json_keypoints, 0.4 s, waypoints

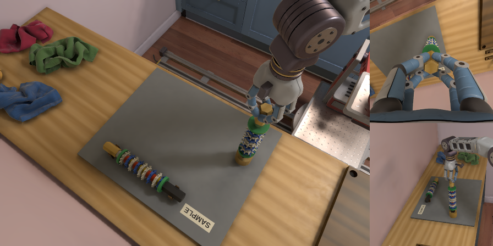R 724 -341 331, 0 -1 -100, 29 96 0, 3, tips 19 -10 145, 18 9 146, -18 6 145, -18 -8 146. Base. Camera 1076 -303 853, -37 -30 -88, -57 82 -4
{"arm": {"points": [723.4, -340.1, 450.9, 720.4, -351.6, 331.0, 727.0, -329.9, 330.9], "thumb": [19.0, -10.0, 145.4], "index": [18.4, 8.6, 145.7], "middle": [-18.4, 6.1, 145.4], "ring": [-18.4, -7.7, 146.0]}, "base": [0.0, 0.0, 0.000]}

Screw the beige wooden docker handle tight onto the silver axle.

{"arm": {"points": [723.3, -340.6, 450.7, 714.5, -344.4, 330.7, 733.1, -337.0, 330.8], "thumb": [18.0, 0.0, 140.4], "index": [18.4, -8.4, 136.7], "middle": [-18.4, -11.0, 136.4], "ring": [-18.4, 11.3, 136.0]}}
